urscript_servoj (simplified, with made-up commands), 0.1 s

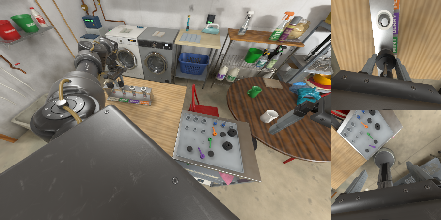R joints 157 15 -126 126 -40 45 -159, 367 -123 1359, 0 0 -100, 0 -100 0, 110. L joints 81 66 -108 28 -73 21 164, 388 785 1019, 0 0 -100, -95 -31 0, 50. Torso joints 904. Base. Head 42 53. Camera 106 50 1592, 45 40 -80, 66 -75 0
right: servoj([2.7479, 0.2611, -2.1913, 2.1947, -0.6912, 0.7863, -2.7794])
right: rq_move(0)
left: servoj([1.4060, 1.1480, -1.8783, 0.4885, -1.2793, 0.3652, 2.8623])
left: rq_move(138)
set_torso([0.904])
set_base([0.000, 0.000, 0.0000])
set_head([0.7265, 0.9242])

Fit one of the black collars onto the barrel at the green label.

left: servoj([1.3865, 1.1412, -1.8752, 0.4796, -1.2653, 0.3754, 2.8651])
left: rq_move(152)
set_base([0.000, 0.000, 0.0001])
